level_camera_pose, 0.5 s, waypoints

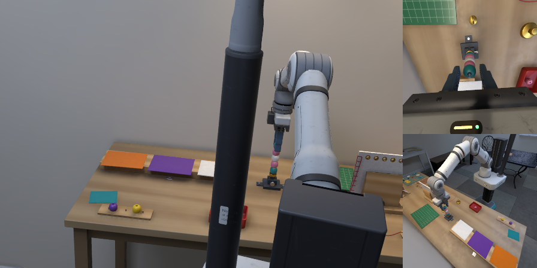R 299 631 1410, 0 100 0, -9 0 -100, 39. Camera 1588, 3 40 92, 100 -7 0
R575658602500600500491500400039

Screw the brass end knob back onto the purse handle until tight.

R575653603500600500492500400039
